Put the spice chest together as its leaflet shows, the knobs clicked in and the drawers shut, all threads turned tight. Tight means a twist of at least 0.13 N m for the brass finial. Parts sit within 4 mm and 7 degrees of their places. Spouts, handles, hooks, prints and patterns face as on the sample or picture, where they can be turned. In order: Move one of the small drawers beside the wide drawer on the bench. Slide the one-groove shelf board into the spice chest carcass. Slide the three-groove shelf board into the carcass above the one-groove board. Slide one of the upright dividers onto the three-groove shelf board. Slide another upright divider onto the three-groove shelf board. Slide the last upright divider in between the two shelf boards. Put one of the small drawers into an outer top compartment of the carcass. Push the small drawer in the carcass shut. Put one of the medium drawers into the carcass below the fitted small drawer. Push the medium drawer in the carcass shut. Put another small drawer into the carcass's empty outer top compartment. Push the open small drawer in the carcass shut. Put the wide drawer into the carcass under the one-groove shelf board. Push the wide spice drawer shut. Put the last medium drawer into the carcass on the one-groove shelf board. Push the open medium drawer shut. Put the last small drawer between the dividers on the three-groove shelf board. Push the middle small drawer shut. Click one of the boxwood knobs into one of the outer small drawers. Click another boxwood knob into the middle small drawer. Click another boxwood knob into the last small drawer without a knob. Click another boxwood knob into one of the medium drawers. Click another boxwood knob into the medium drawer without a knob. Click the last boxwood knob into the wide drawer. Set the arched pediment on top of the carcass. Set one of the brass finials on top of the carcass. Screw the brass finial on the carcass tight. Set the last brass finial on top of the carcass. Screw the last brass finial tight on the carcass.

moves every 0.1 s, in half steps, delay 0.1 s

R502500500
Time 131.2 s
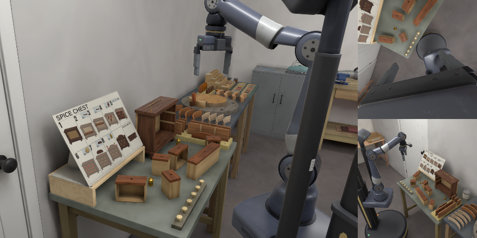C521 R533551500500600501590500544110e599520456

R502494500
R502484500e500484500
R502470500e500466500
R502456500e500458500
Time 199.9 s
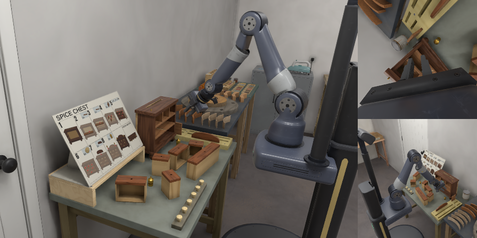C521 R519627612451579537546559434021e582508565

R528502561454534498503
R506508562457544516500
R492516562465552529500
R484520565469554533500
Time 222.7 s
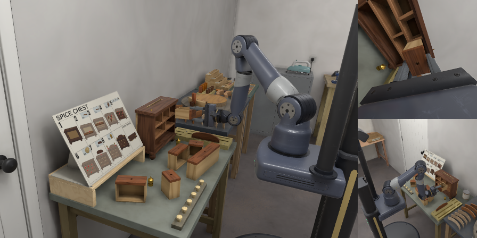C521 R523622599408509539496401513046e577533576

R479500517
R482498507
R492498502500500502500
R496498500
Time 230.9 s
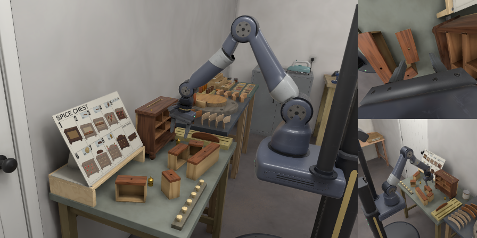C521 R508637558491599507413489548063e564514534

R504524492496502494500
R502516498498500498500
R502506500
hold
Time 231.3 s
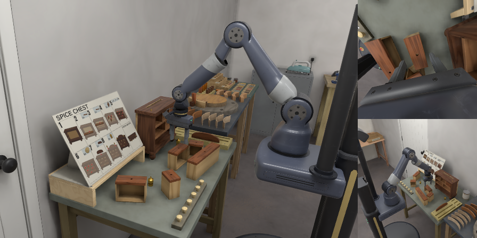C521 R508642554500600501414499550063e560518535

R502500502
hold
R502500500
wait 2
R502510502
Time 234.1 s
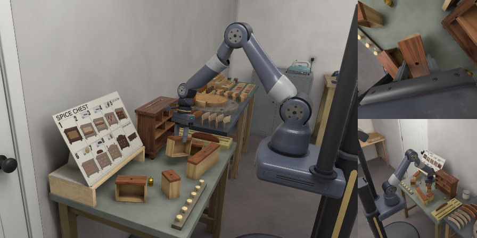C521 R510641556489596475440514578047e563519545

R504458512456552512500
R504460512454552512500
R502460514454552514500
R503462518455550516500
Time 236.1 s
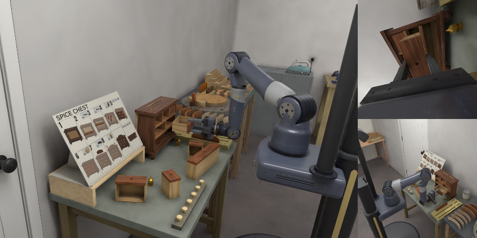C521 R521638596406502533502600500047e571553584

R480498507
R488498502
R494496500
R498496500
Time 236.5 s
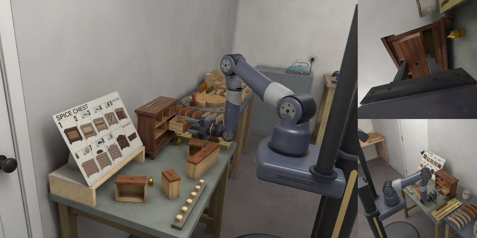C521 R517639599407501538501600500047e567554582

hold
R500498500
hold
hold
R494498500
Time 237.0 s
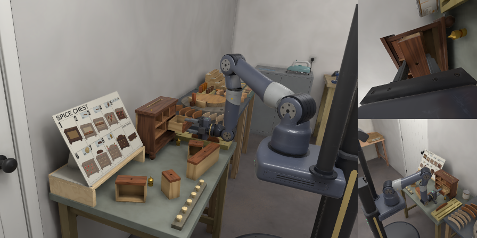C521 R517639599407501538501600500047e567554582

R488498502500498500500
R488498502
R490498504500498502500
R488498504
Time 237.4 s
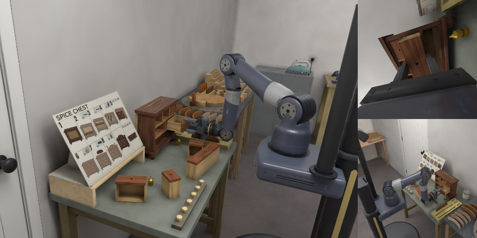C521 R514639600407501537501600500047e567554581

R490498504
R494498502
hold
hold
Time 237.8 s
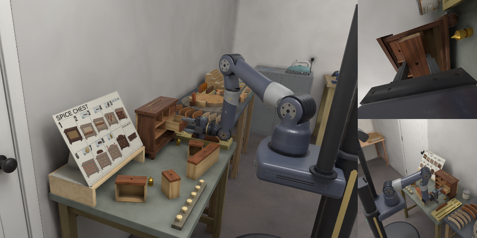C521 R512639601407500536500600500047e566554581

hold
R486498504
R468498513
R459498517
R457498518
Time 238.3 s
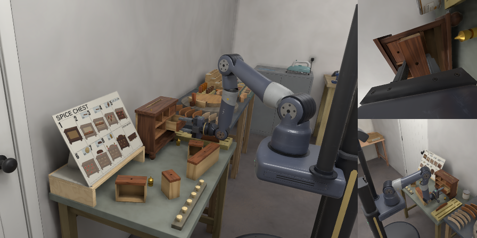C521 R508639603407500536500600500047e564554580

R467498515
R478498511500500500510
R490498504
hold
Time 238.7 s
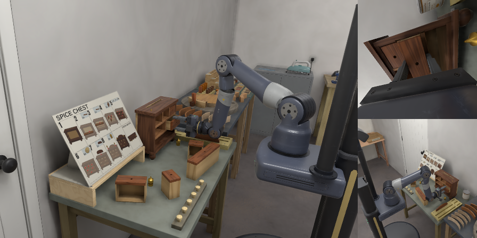C521 R501639606407500536500600500053e562555577

hold
R504500498
R514500494
R524498489
R528496489
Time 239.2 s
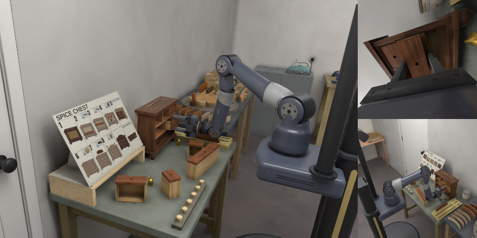C521 R501639605407500536500600500057e562555578

R526498491
R518500493
hold
hold
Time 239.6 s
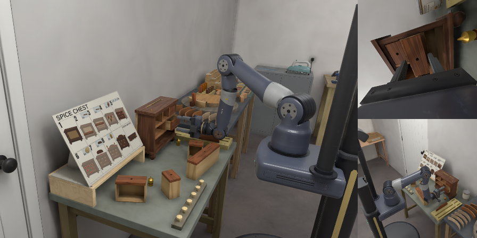C521 R506639604407500536500600500057e564554579

R500498498500500500466
hold
R502498500
hold
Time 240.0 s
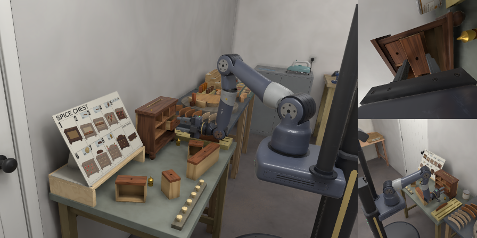C521 R506639603407500536500600500042e563554579

hold
hold
R498498500
R486498504
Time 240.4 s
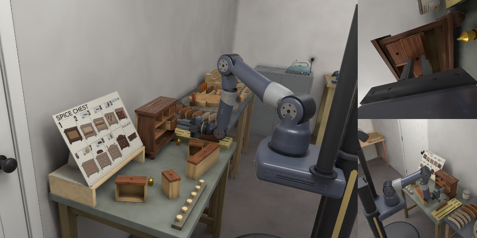C521 R506639603407500536500600500023e564554579

R474498511
R468500513
R470500513
R478498509
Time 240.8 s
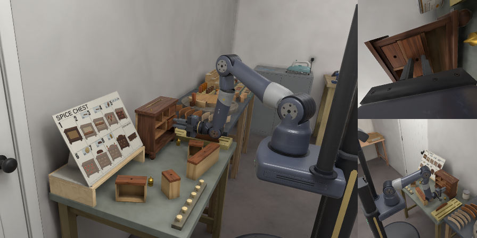C521 R501639606407500536500600500023e562555578

R486498504
R492498502
R494498502
hold
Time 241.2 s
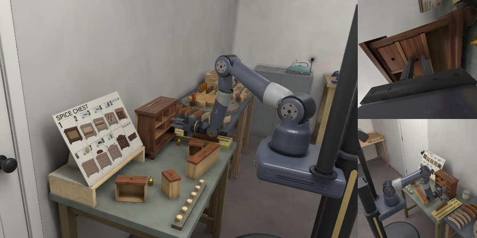C521 R498639607407500536500600499022e561555577

hold
R516498493500498500500
R535496483498494498505
R541496469492478494500
R532494457486458489505
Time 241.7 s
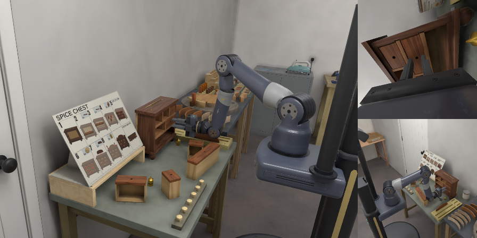C521 R500639606407501535501600499023e562554578

R526494453487448482500
R524494451493444476505
R524496451501444472500
R528496453507442468504
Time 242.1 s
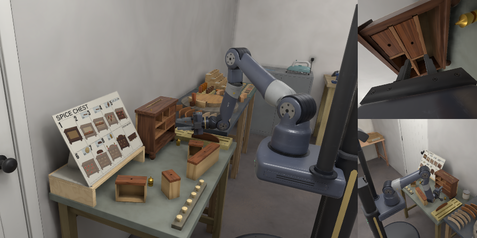C521 R507638596401515500515599493037e574546583

R528498457513444464500
R529500461521448461504
R529502463527452461500
R531502467531454461504
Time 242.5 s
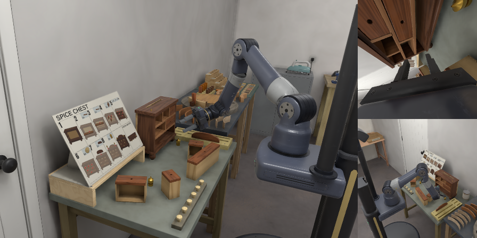C521 R513638586416541466539591514045e579535579

R529500471533456461500
R529500473535456463503
R529500475537458465500
R529498479541460465504
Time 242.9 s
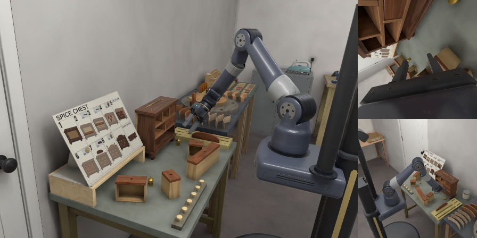C521 R519638580446572456552570550052e578524570

R529498479543460466500
R529498481541460471504
R529496483543458472500
R527494485545458474503
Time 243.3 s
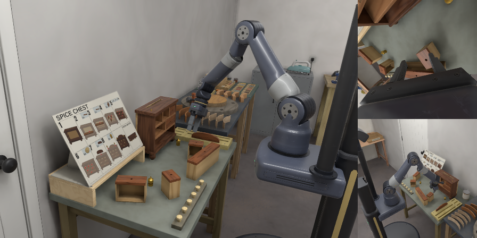C521 R525638576477593471545537581060e576516557

R523502485541460479500
R520510487533466483500
R514520494522478489500
R508524498510490496500
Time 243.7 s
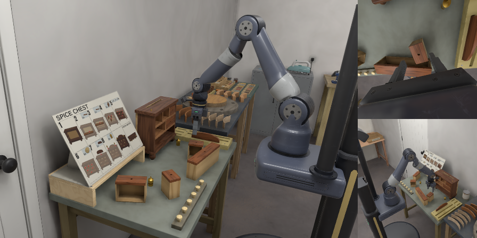C521 R530638573497600497522504597063e573512546

R504520500
R502510498
R502504500
R502502500
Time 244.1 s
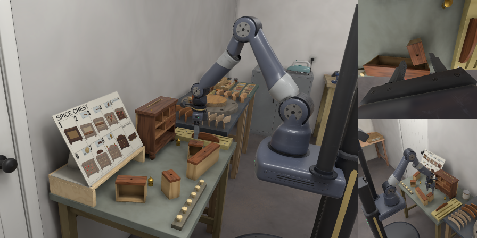C521 R531642573499600501518499598063e571513546

hold
hold
R502520500
R504540500500500500497
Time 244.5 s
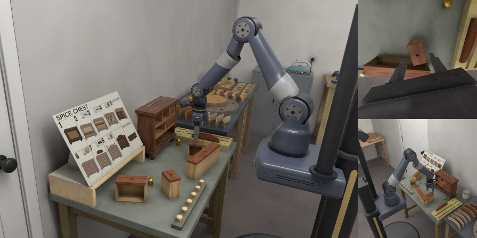C521 R531643573499600501518499598063e570514546

R504548500
R502544500500502500500
R502536500
R502524500500500500500
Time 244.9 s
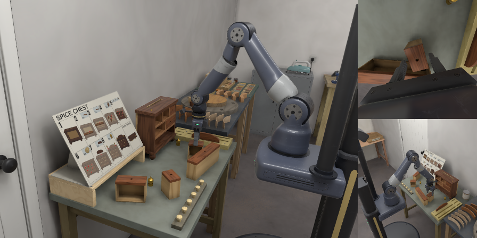C521 R531652573499600501518500598060e565519550

R502514500
hold
hold
R502498500500500500475
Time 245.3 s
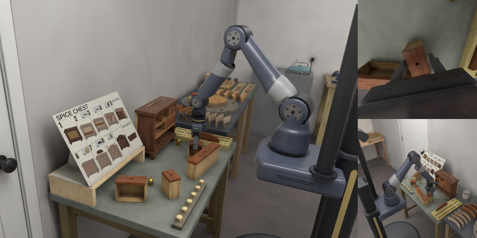C521 R531656573500600501518500598060e564522551

hold
hold
R500498500
hold
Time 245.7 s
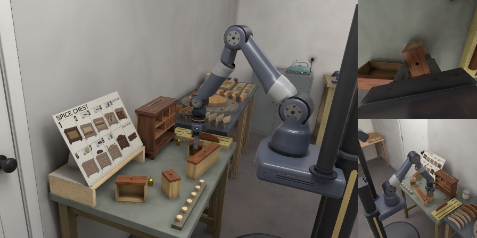C521 R531656573500600501518500598047e564522551

hold
hold
R500476500500502502500
R498456498502506506500
R494458498508522514500
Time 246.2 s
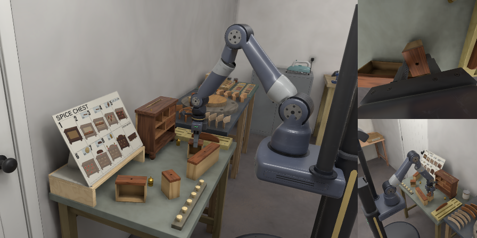C521 R531653573499600501520500598046e564521550

R488474496513536524500
R480476495517536535500
R476476495520526545500
R474472493524510549500
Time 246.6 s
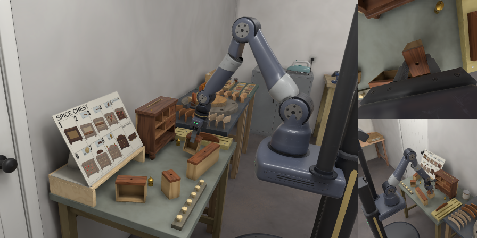C521 R528647572483598511539496592046e570514545

R472470493526500549500
R472470491520506549500
R474470489510516550500
R478474491496528550500
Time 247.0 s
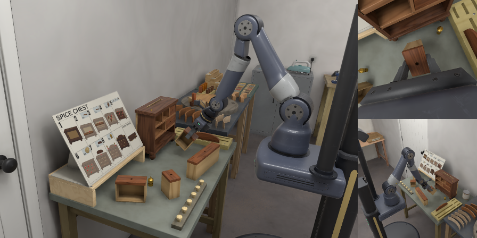C521 R522641570451582528546498589046e571512542

R482478493484534551500
R484478495476536551500
R484478495474534551500
R484478493472530551500
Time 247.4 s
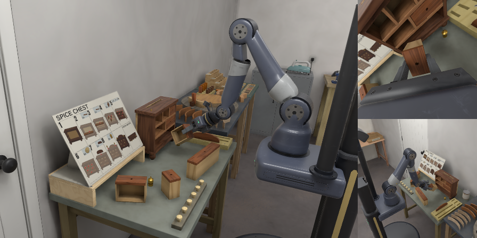C521 R517636568431563535562527574046e566515543

R486478493470526551500
R486478493466522551500
R486478493466520551500
R486478493464518553500
